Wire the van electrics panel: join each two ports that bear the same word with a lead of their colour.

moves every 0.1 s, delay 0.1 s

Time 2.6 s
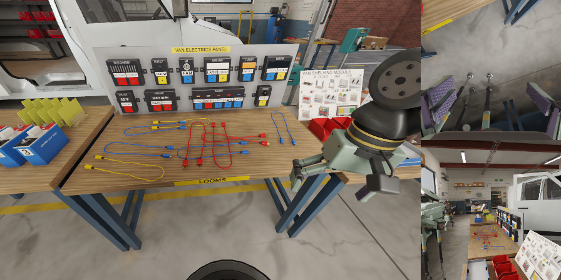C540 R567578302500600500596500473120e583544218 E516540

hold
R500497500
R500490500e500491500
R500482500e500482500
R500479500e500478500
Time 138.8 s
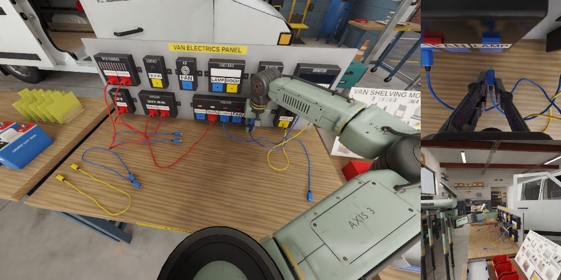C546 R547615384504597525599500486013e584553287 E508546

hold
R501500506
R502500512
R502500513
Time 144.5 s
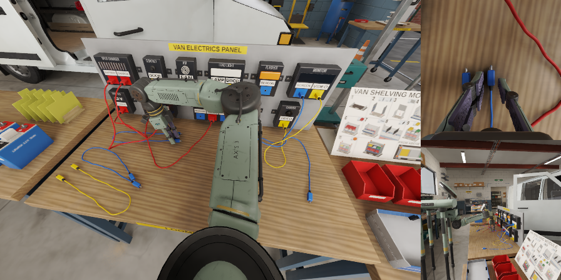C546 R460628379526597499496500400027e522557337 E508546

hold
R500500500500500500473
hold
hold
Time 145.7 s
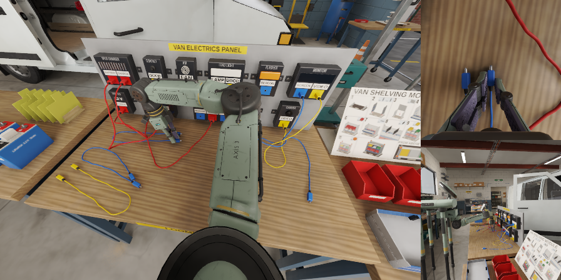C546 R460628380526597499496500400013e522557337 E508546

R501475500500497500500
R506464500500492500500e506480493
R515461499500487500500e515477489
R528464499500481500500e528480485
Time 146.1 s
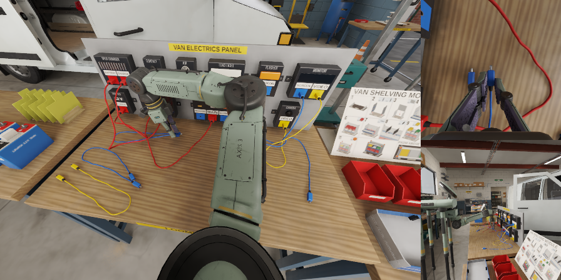C546 R461619380526597501502500400013e524553335 E508546

R541473499499477500500e539485482
R547484500499474500500e545491479
R550491500499472500500e548496476
R549495499500472499500e547500473
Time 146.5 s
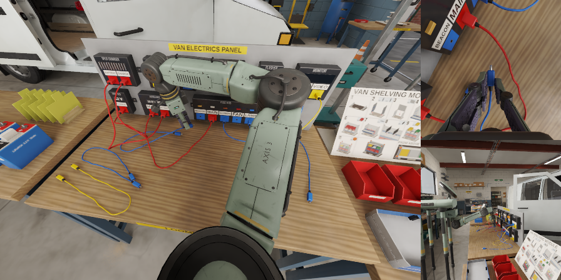C546 R479606379523597511541500409013e540546327 E508546

R549495499500472499500e546503471
R550496499500471500500e546506468
R549496500499472500500e542508467
R551497500499472499500e540511465
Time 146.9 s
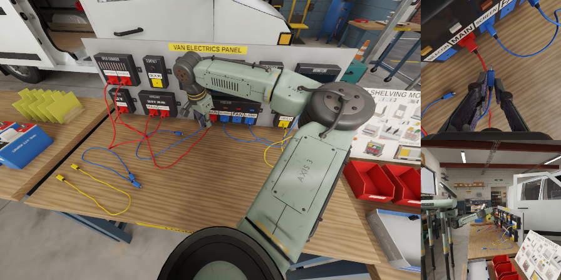C546 R498604379518597519571501430013e561547315 E508546

R550497500500473500500e536514465
R551499502500474500500e533516465
R550503504500476499500e526517470
R539514511500481499500
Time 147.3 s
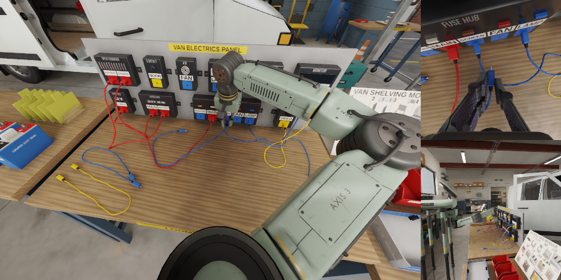C546 R524603379508597525595500468013e577553299 E508546

R522525516500486500500
R510527516500492499500
R503521511500497499500
R500512505
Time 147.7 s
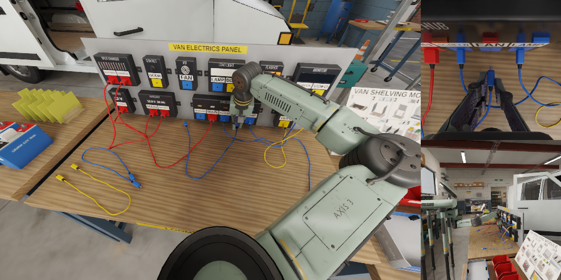C546 R533613385504597525599500486013e582562295 E508546

hold
R500500500
hold
R500500501
R501500506
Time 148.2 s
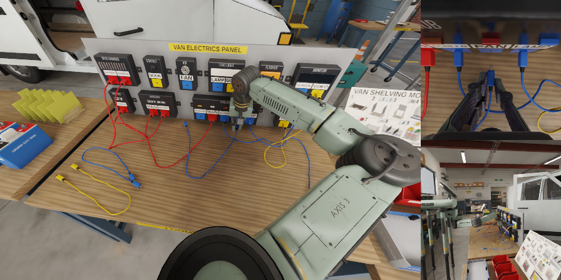C546 R533615386504597525599500486013e582563297 E508546

R502500512e496498506
R501500513500499500500
R501500511
R501500508
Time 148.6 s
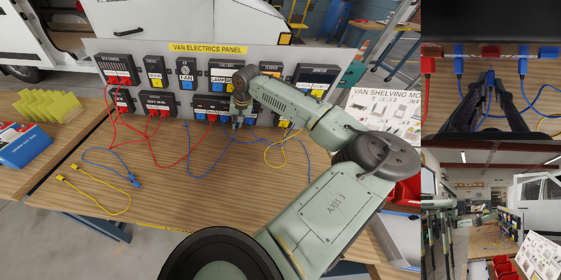C546 R533615390504597525599500487013e580563299 E508546

R501500507
R501500507501500500500
R502500506
R501500507502500500500
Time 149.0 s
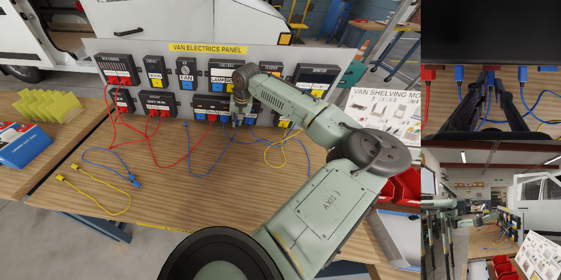C546 R534615393504597525599500487013e579564301 E508546

R501500509
R502500510
R502500511503500500500
hold
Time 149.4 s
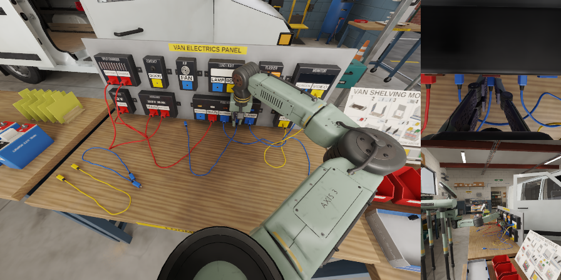C546 R534615395503597525599500487013e578564303 E508546

R501500508
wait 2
R501500504502500500500
R501500501501500500511
R501500500
